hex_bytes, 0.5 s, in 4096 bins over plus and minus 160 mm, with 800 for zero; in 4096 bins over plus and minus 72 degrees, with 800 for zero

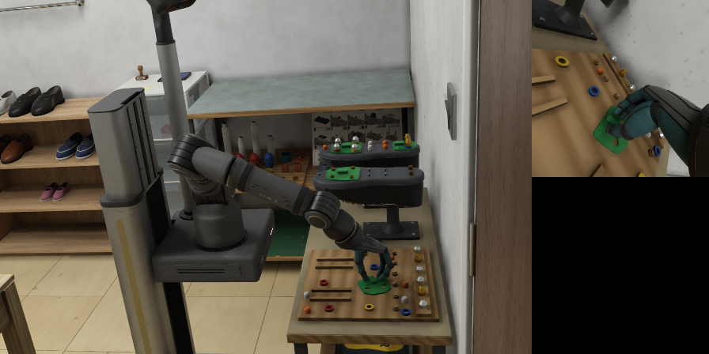R 159 760 1215, -1 100 0, 99 0 16, 20, tips 13 23 105, 18 56 106, 3 56 105. Base. Camera 790, -4 38 92, 99 11 0

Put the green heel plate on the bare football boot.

7FD7FA822800800800E7B7FF85B8008007A68008007BD801800800800
